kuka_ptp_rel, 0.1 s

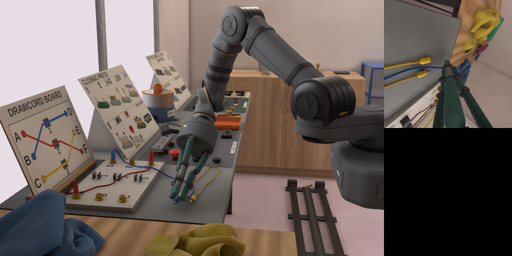R joints -28 69 50 108 28 74 27, 518 64 41, 15 76 -64, -82 45 34, 15. Torso joints 699. Base. Camera 297 1024 457, 18 -95 -25, -98 -19 0

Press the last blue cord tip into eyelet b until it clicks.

PTP_REL {A1 -0.56, A2 -0.07, A3 -3.15, A4 0.49, A5 -1.21, A6 -0.37, A7 0.77}
GRIP(0.2)
